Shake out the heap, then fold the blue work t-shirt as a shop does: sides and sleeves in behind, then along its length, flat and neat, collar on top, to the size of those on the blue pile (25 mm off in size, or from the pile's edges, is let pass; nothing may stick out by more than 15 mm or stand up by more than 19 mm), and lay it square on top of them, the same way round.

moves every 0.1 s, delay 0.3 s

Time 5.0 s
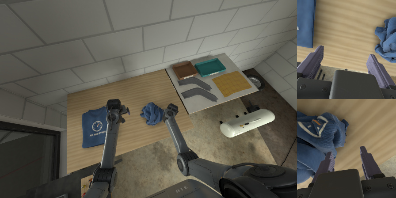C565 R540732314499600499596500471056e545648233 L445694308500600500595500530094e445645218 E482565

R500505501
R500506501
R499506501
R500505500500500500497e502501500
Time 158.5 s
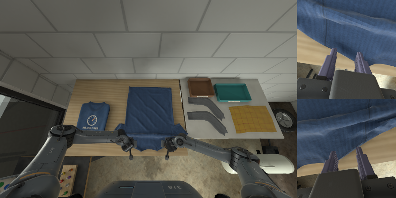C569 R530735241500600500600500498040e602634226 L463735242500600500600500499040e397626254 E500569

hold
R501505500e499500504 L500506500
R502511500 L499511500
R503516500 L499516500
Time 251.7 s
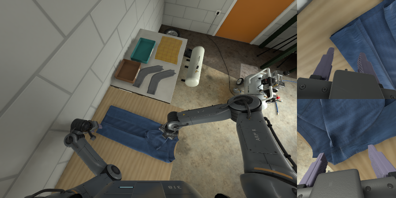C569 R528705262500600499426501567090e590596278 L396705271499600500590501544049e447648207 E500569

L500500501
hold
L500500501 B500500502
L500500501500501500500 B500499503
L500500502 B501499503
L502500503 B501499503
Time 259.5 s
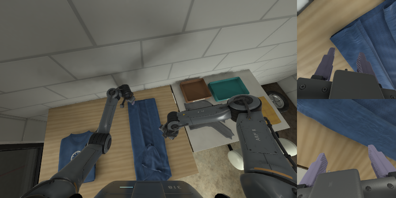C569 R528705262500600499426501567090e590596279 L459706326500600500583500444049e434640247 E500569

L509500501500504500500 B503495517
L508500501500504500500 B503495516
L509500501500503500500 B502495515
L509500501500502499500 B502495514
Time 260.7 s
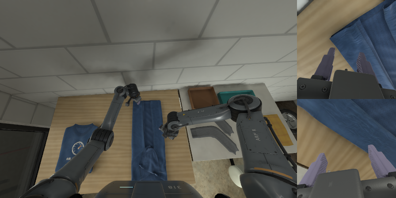C569 R528705262500600499426501567090e590596278 L471706327500600500574500433049e437637252 E500569

L505500500500502500500 B502497508
L505500501 B501498508
L504500500500501500500 B501498507
L503500499500501500500 B501498506
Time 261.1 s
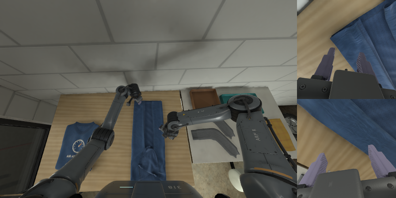C569 R528705262500600499426501567090e590596278 L473706327500600500572500431049e438637253 E500569

L504500500500501500500 B501498505
L503500500500501500500 B500498505
L502500500500501500500 B500499504
B500499503
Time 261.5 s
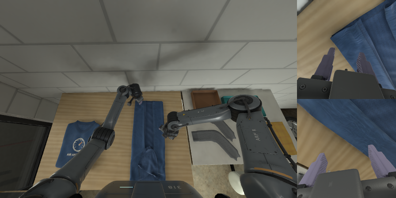C569 R528705262500600499426501567090e590596278 L475706327500600500571500430049e439636253 E500569

hold
L501500500 B501500501
L501500500
L500500501500501500500
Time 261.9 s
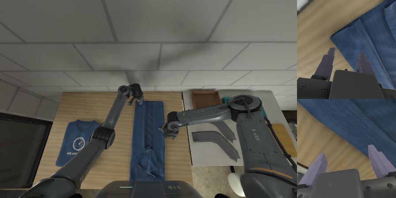C569 R528705262500600499426501567090e590596278 L475706327500600500570500429049e439636253 E500569

hold
L500500499
hold
hold
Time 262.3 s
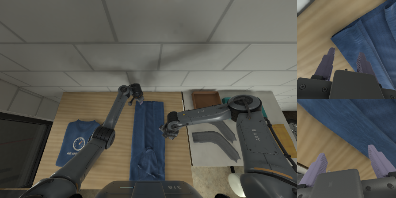C569 R528705262500600499426501567090e590596278 L476706327500600500570500428049e439636254 E500569

R498500512500504500496 L500501501500504500500
R496500525500509500488 L500502502500508500500
R494500537501514500500 L500504504500512500500
R493501544501516500480 L500505504500514500500
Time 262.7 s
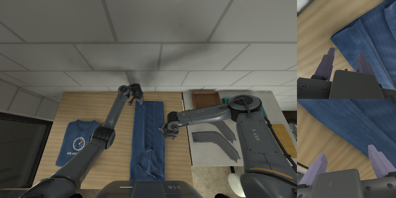C569 R528705264500600499428501569090e590596278 L476706327500600500568500427049e439636254 E500569

R493502547500517500500 L500507504500515500500
R493502547500518500479e488498506 L500507504500516500500
R494503546501518500500e486499506 L501508503500516500500
R494504546501518500495e485501505 L501509503500516500500
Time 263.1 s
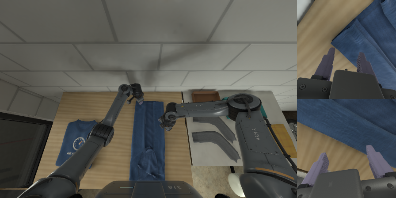C569 R525705282500600499446501584069e588596279 L476708329500600500552500414049e437633258 E500569

R495506545500517500500e482504504 L501510503500516500500
R495508544500516500496e479507503 L500510504500515499500
R495513543501516500500e474509503 L501511503500515499500
R495519541501515500497e468511502 L501512502500515500500
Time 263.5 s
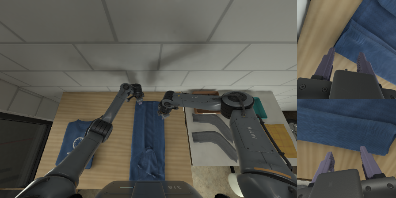C569 R523707302500600499470501596057e580596282 L476712330500600500529500404049e436630262 E500569

R496521538500514500500 L501512502500514500500
R497521534500512500500 L500511502500512500500
R499517527501509500500 L500509501500509500500
R500512518501507500500 L501507501500507500500
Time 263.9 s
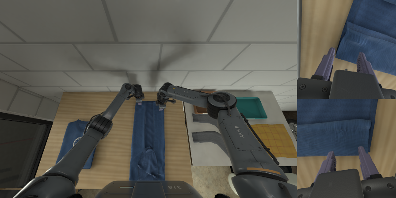C569 R521715321500600499493501600050e566601283 L476717331500600500506500400049e437626266 E500569

R501507510
L501501500
hold
hold
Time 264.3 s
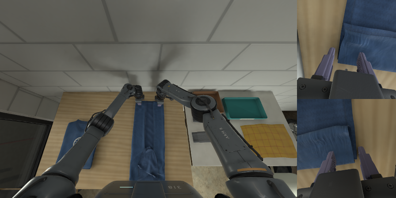C569 R521720329500600499504501600050e554606281 L477720332500600500496500400049e439624268 E500569

hold
hold
R500502500500501500496 L500503499500500500496
R500506500499501500490 L500506498500500500491
R500510499498500500500 L500509497
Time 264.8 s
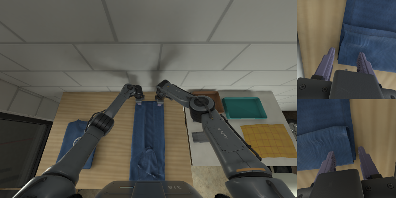C569 R521721329500600500504500600050e554606281 L477721332500600500496500400049e439624268 E500569

R500512498498500500488 L499511497500501500489
R501515497498500500500 L500512498
R501513499e465512484 L500512499
R499508500e475509487 L500509499
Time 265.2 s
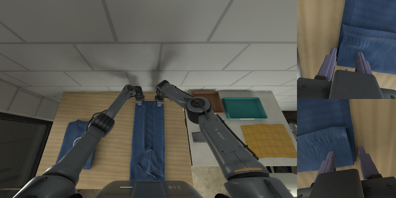C569 R521724329500600498504502600048e547609278 L477724331500600500496500400038e440624268 E500569

R499504502 L500505500
L500503500
R500502500
hold
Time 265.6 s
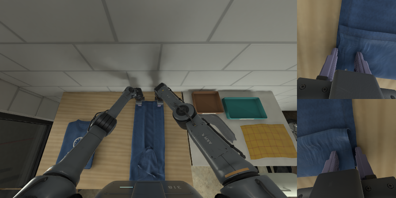C569 R521728329500600496504504600038e536613273 L477728330500600500495500400038e443623268 E500569

hold
R500502498500500500493 L500502498500499500492
R500502497500500500490e507498504 L500502497500499500490
R500502496500500500490e510497505 L500502497500500500490
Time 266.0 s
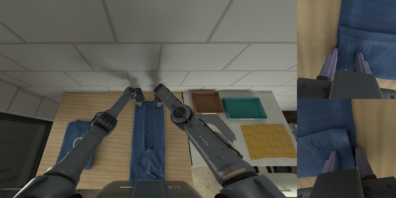C569 R521728329500600496504504600038e536613273 L477728331500600500495500400038e443623268 E500569

R501502496500500500490e508498504 L500502496500500500490
R501502496499500500490e507499503 L499502495500500500490
R501502495499500500490e508499503 L499503495500500500490
R500502495500500500490e508499503 L499502496500500500491
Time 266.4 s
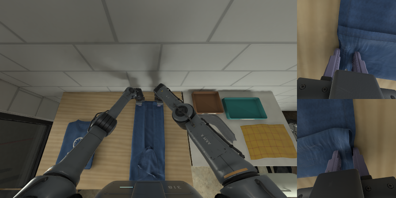C569 R521728328500600497504503600028e538612275 L477728330500600500496500400024e442624268 E500569

R500502495 L500502496500500500493
R500502495500500500491 L499503496499500500495
R500502495500500500491 L499503496
R501502496500501500495 L499503495
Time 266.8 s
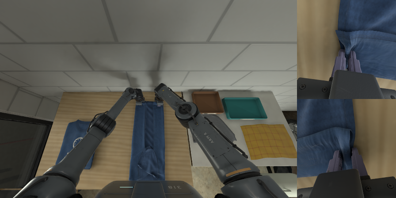C569 R521728328500600496504504600018e542611276 L477728329500600501496501400007e441626266 E500569

R501502495499501500495 L499503494
hold
hold
R500502497
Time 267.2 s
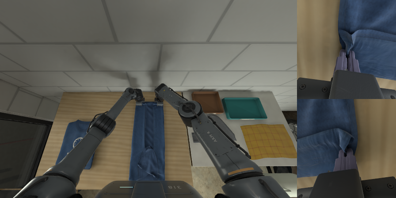C569 R521728327500600497505503600004e544611277 L477728329500600500496500400006e440626266 E500569

R500502497500500500490
hold
hold
R501497496501499500500 L498496495500500501500
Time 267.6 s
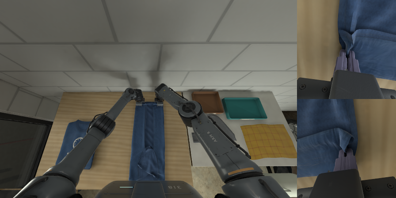C569 R521728326500600496505504600003e544611277 L477728328500600500496500400006e440626266 E500569

R500490494 L498490494
R500486495502500500500 L499487495501500500500
R500484498503500500500 L499485497
R500485496 L499486496
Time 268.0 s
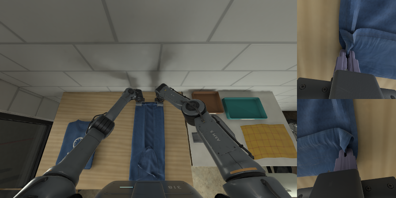C569 R521726325500600497504503600003e551608279 L476726327500600500496500400006e437628265 E500569

R500486496502500500500 L500487496
R499492498 L499492498
R500497500
hold
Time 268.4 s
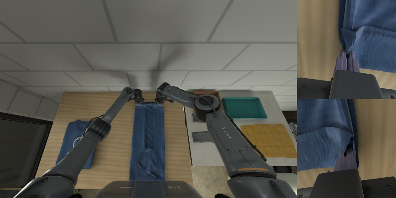C569 R521720323500600501504499600003e561604282 L476720325500600501496501400006e433630262 E500569

hold
hold
hold
hold
R500501500
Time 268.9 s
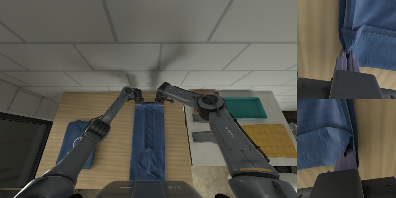C569 R521719323500600501504499600003e562603282 L476719325500600501496501400006e433630261 E500569

L500500500501500500500
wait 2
L500500500
R500499499501499500500 L500499499
R500493494 L500493494
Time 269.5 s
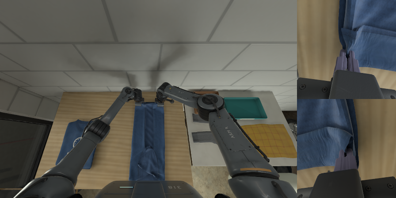C569 R521719323500600501504499600003e562603282 L476719325500600502496502400006e433631261 E500569

R500486489503500500500 L501486489502500500500
R499479483504500500500 L501479483504500500500
R500474478504500500500 L500474478504500500500
R499471477505500500500 L500472477504500500500
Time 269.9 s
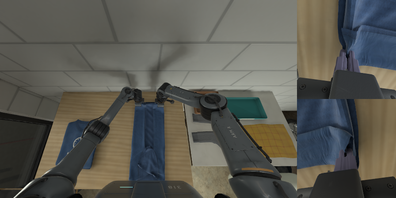C569 R521716321500600504504496600003e567601282 L476716323500600503496503400006e430633258 E500569

R499471477505500500500e523484501 L501471477505500500500e511520465
R499472476505500500500 L501471476505500500500e527523456
R500472475506500500500 L500472476506500500500e538520448
R500472476506500500500 L499472477506500500500e539515446
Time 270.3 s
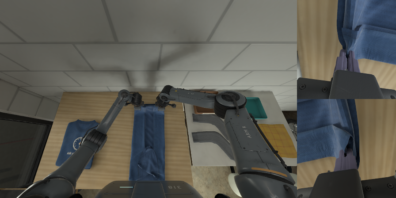C569 R520703311500599511504489599003e579595283 L476703313500599511496511401006e429641245 E500569

R500472477506500499500 L498473475506499501500e531509449
R499472476507500499500 L498472476506499501500e518506454
R498472476507500500500 L498471476507500500500e507504458
R499473476507500500500e497488505 L499471475508500500500e494503462
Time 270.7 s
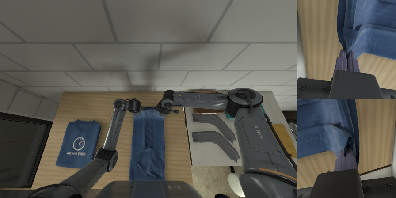C569 R520691300501598520504480598003e586590282 L476691302501598520496520402006e444647222 E500569

R499473477508500499500e486478511 L500472476508500500500e482502467
R498475478508500499500e475471515 L500475478508500500500e474502474
R499478480507500499500e468469515 L500478480507500500500e474501480
R500483485506500499500e469473512 L500483484506501500500e482500486
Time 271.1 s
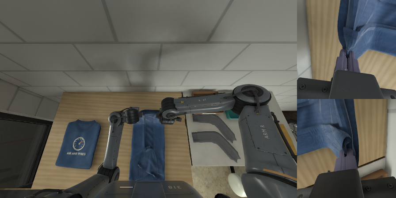C569 R519678290501595532504468595003e585583285 L475678292501595531496531405006e443649205 E500569

R501488489504500499500e473478508 L500488489504501499500e489499491
R500494495502500500500e483487504 L500494495502500499500e495499496
R500498499501500500500 Le499500500
hold
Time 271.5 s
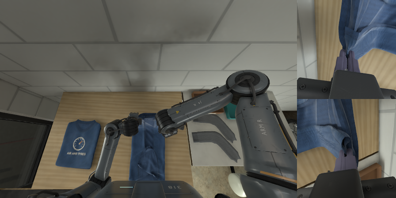C569 R519670282501592540503460592003e572571290 L475670284502592540496540408006e434649198 E500569

hold
hold
hold
hold
hold
